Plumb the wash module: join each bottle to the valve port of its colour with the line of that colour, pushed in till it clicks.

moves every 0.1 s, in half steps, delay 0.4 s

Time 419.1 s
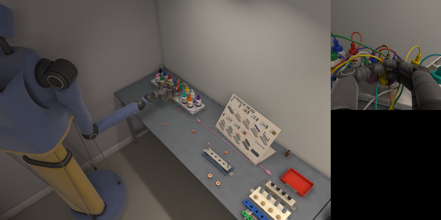C544 R479817641572519567569492428000t500487661i515503658m485512661e328806519

Rt500492499i500515502m500507499
Rt500492499i500517503m500508500
Rt500493499i500509501
Rt500498499i500503500m500502500
Rt500501499i500499500
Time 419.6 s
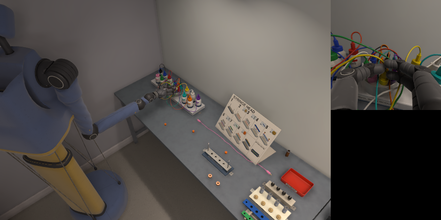C544 R479818642571520567569492428010t500483659i515514659m485515659e328806519

Ri500499500m500499500
Rt500501500
hold
hold
R485492499495496495500t500498500i500501500m500501500
R473486498490490494500
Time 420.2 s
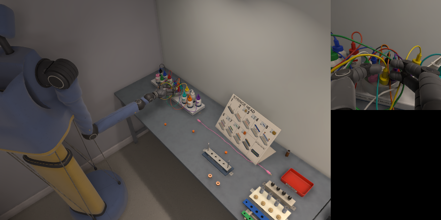C544 R479818642572520567569492428016t500480658i515519660m485519660e328806519

R465480481493484506500
R466474458494478522500i500501500m500501500
R486472434495480534500
R510474412490484541500
R528476400481486537500
